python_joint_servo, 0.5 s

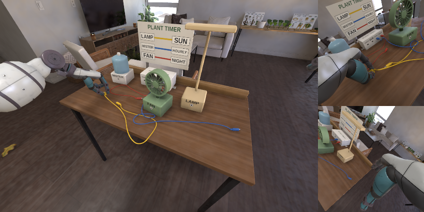R joints 84 80 -8 130 85 -99 42, 536 -397 339, 0 0 -100, 100 0 0, 119, tips 21 -14 152, 30 130 154, 6 130 155. L joints 91 59 -49 84 99 -64 -25, 819 375 59, -5 -20 -98, -75 66 -10, 0, tips 27 -59 150, 31 -87 158, 9 -54 93. Torso joints 321. Base. Camera 251 6 478, 75 5 -66, 7 -100 0
right.servo_j([1.460, 1.394, -0.148, 2.273, 1.483, -1.734, 0.729])
right.gripper.move(0.119)
right.move_thumb(0.021, -0.014, 0.152)
right.move_index(0.030, 0.130, 0.154)
right.move_middle(0.006, 0.130, 0.155)
left.servo_j([1.595, 1.033, -0.861, 1.465, 1.730, -1.123, -0.433])
left.gripper.move(0.000)
left.move_thumb(0.027, -0.059, 0.150)
left.move_index(0.031, -0.087, 0.158)
left.move_middle(0.009, -0.054, 0.093)
torso.move(0.321)
base.move(0.000, 0.000, 0.000)

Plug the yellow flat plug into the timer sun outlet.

right.servo_j([1.461, 1.394, -0.148, 2.273, 1.483, -1.734, 0.729])
left.servo_j([1.548, 1.112, -0.871, 1.604, 1.568, -0.966, 0.067])
left.move_thumb(0.028, -0.061, 0.149)
left.move_index(0.031, -0.084, 0.157)
